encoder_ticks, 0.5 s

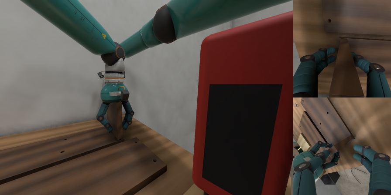R joints 123 41 -111 36 145 -99 51, 604 -167 136, -38 26 -89, 73 -51 -46, 57, tips 0 -39 147, 12 35 147, -12 35 146. L joints 137 10 -114 64 -52 62 159, 497 -150 51, 2 -2 -100, -1 100 -2, 31, tips 0 24 145, 12 -24 147, -12 -23 146. Torso joints 391. Base. Camera 173 -52 196, 82 -56 -14, -56 -83 0
3451,2512,785,2454,3697,917,2630,57,0,-39,147,12,35,147,-12,35,146,3611,2159,754,2772,1454,2757,3857,31,0,24,145,12,-24,147,-12,-23,146,391,0,0,2048

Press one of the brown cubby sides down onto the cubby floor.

3454,2511,784,2453,3690,921,2631,50,0,-32,146,12,36,146,-12,36,146,3612,2165,751,2790,1452,2749,3865,31,0,24,145,12,-24,147,-12,-23,146,391,0,0,2048
